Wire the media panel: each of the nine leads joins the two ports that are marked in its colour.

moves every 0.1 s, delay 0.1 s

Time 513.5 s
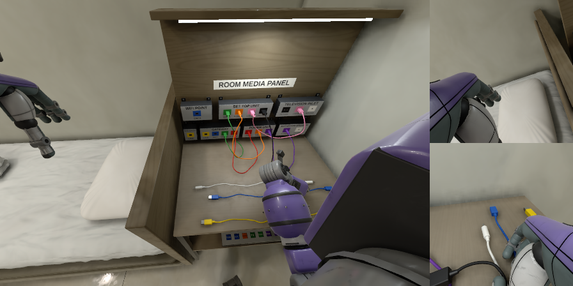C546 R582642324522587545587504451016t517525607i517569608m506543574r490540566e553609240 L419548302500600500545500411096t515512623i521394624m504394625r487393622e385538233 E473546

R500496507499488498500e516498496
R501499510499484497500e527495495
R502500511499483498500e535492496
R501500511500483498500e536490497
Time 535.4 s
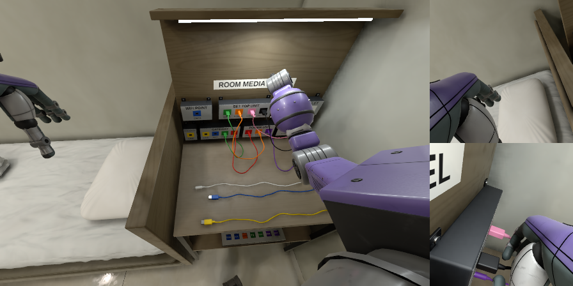C546 R584597386507596527600494495015t517525607i518566608m506543574r490540566e566580304 L419548302500600500545500411096t515512623i521394624m504394625r487393622e385538233 E473546

Rt500503500
R500499499t500499500i500502499
R500492494e507499498
R502485486501500500500i500502500
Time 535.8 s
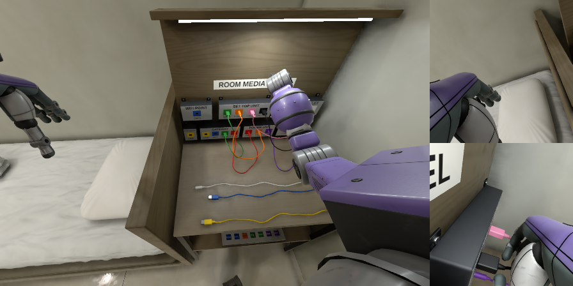C546 R584597386507596527600494495013t517527606i518566608m506543574r490540566e566580304 L419548302500600500545500411096t515512623i521394624m504394625r487393622e385538233 E473546

R508487474506500499500
R515496463511501499500
R523509457515502500500
R528518457517503500500
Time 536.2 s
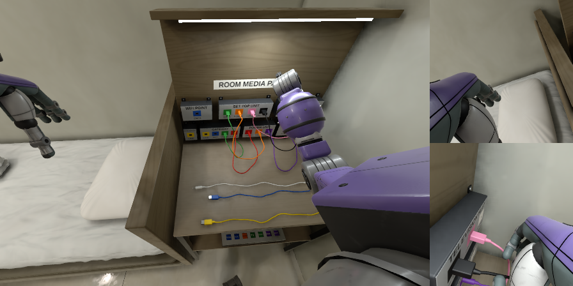C546 R588593374508592537600494494015t517526606i518568608m506543574r490540566e575588290 L419548302500600500545500411096t515512623i521394624m504394625r487393622e385538233 E473546

R531525459517504500500
R530527462517507501500
R528529465515510503500e500520445
R526531467513514503500e494516453
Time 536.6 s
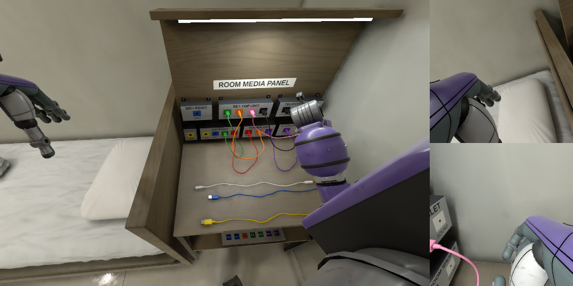C546 R600603359510581558599498485015t517526606i518568608m506543574r490540566e579599265 L419548302500600500545500411096t515512623i521394624m504394625r487393622e385538233 E473546

R521531472509517503500e488512469
R515532476505519503500e483511483
R510532480501519503500
R506531482498520502500
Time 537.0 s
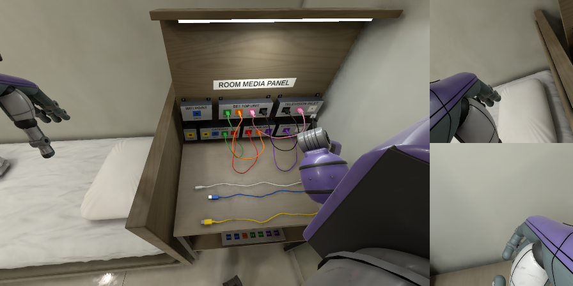C546 R609615348521575563593505463015t517526606i518568608m506543574r490540566e573604256 L419548302500600500545500411096t515512623i521394624m504394625r487393622e385538233 E473546

R502530485496520502500
R498531486495519502500
R494531487495519501500
R490530486494519500500e482502514
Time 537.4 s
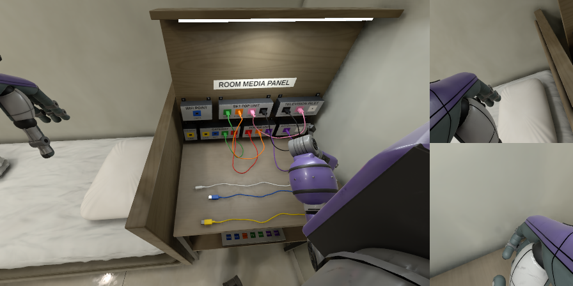C546 R610626342533578553581505441015t517526606i518568608m506543574r490540566e567605258 L419548302500600500545500411096t515512623i521394624m504394625r487393622e385538233 E473546

R484527484494519500500
R478521481494518500500
R473513478494517500500
R473507479494515499500
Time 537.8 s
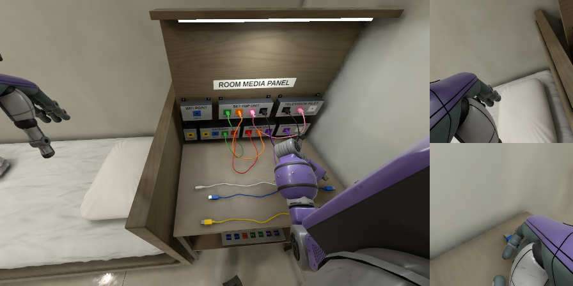C546 R603638333546582534560499420015t517526606i518568608m506543574r490540566e555607264 L419548302500600500545500411096t515512623i521394624m504394625r487393622e385538233 E473546

R481507485496509499500
R490510492498504500500
R497509496
hold
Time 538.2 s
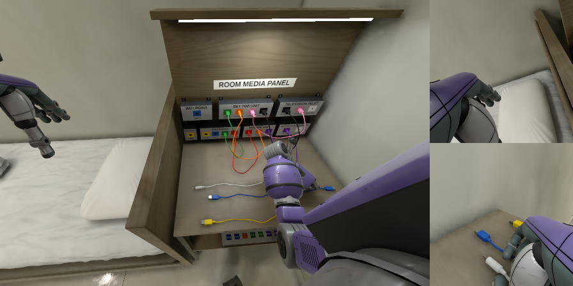C546 R597642327550583525551495414015t517526606i518568608m506543574r490540566e551608264 L419548302500600500545500411096t515512623i521394624m504394625r487393622e385538233 E473546

hold
R500500500
R500500500500501500500
R503500500500505500500t500503499i500497499m500500499r500500499
R506499500500509500500t500501500i500498500m500501500r500501500
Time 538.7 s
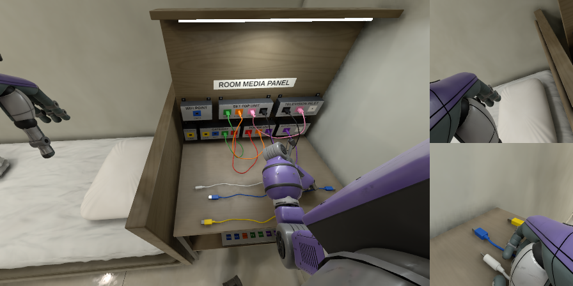C546 R596642327551583524550495413015t517526606i518568608m506543574r490540566e551608264 L419548302500600500545500411096t515512623i521394624m504394625r487393622e385538233 E473546

R508499500500511500500t500504499i500496499m500500499r500500499
R508500500500512500500t500500501i500500501m500500501r500500501
R507504500500511500500i500501500
R506508500500508500500
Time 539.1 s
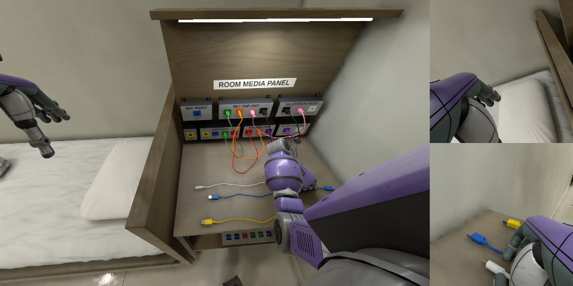C546 R600642327554583516535495407011t517528606i518565608m506543574r490540566e551606270 L419548302500600500545500411096t515512623i521394624m504394625r487393622e385538233 E473546

R504510500500505500500e495498508
R501508500e492499505
R499505500
hold
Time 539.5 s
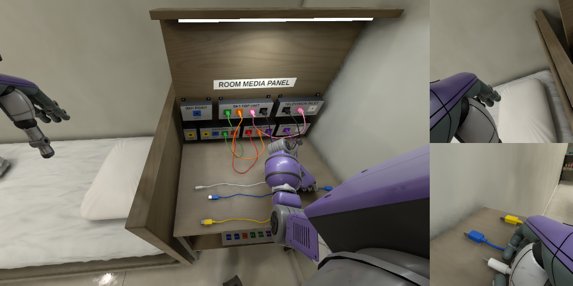C546 R601645327555583512529495405013t518528607i518567607m506543575r490540566e549605274 L419548302500600500545500411096t515512623i521394624m504394625r487393622e385538233 E473546

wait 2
Rt500503500i500498500
Rt500505500i500495500
hold
Ri501495500
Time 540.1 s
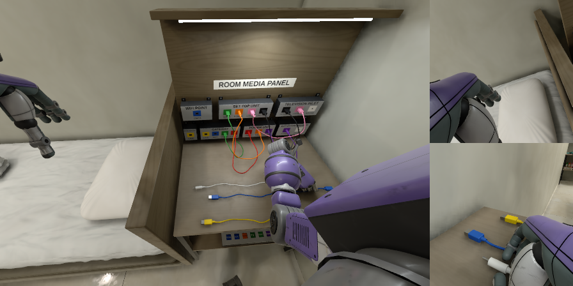C546 R601645327554583512530495405009t518530606i518565607m506543575r490540567e549605274 L419548302500600500545500411096t515512623i521394624m504394625r487393622e385538233 E473546

Ri501495500
Ri501495500
Rt499502500i500495500
Rt499503500i500495500
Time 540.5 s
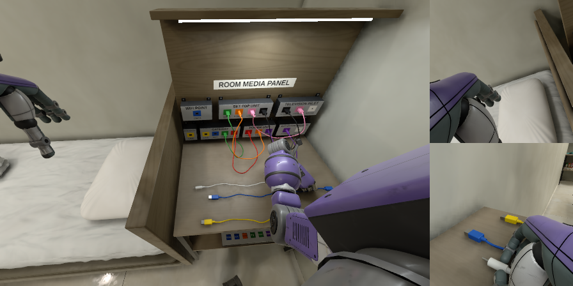C546 R601645327554583512530495405003t518533606i519558608m506543575r490540567e549605274 L419548302500600500545500411096t515512623i521394624m504394625r487393622e385538233 E473546

Rt500503498i500497498m500500499r500500499
Rt501512494i502488493m500500497r500500497
Rt502520487i504481486
Rt503522486i505479485m500500497r500500497
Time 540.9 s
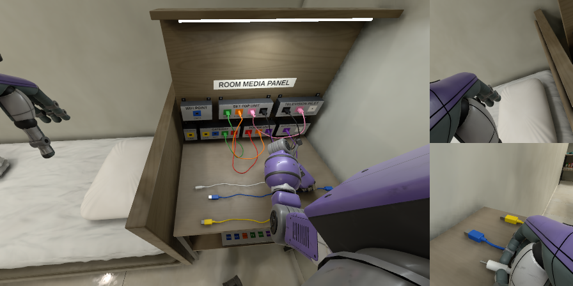C546 R601645327554583512529495405000t517535606i519556608m507543573r490541565e549605274 L419548302500600500545500411096t515512623i521394624m504394625r487393622e385538233 E473546

Rt503522486m500500497r500500497
Rt503522486m500500497r500500497
R500502500i505478484m500500497r500500497
Rm500500497r500500497
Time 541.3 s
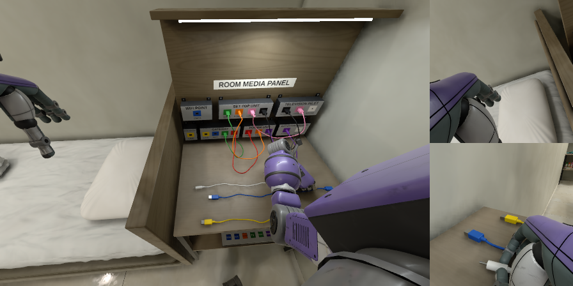C546 R601645327555583512529495405000t517536606i518557608m507544570r490541562e549605274 L419548302500600500545500411096t515512623i521394624m504394625r487393622e385538233 E473546

hold
R500501500m500500497r500501497
R503493501
R507484504500499500500t503522485m500500497r500501498e500499503
R518481510502495499500t503521486i505479484m500501498r500501498e502498504
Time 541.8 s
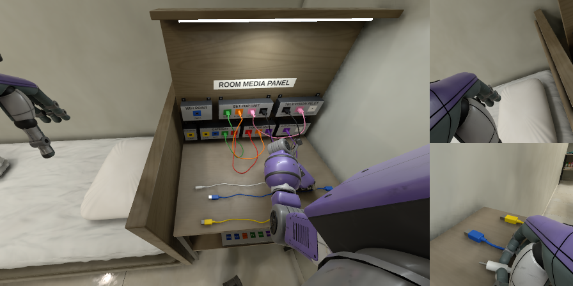C546 R601645327554583512529495405000t517536606i518556609m507544565r490541557e549605274 L419548302500600500545500411096t515512623i521394624m504394625r487393622e385538233 E473546

R528487513504491499500t503517490i504483488m500501498e509499500
R533495509506488499500t502512493i503487491m500501498r500501499
R530502502506485499500i503488492r500501499e521506476
R514504489507484499500r500501500e514510458
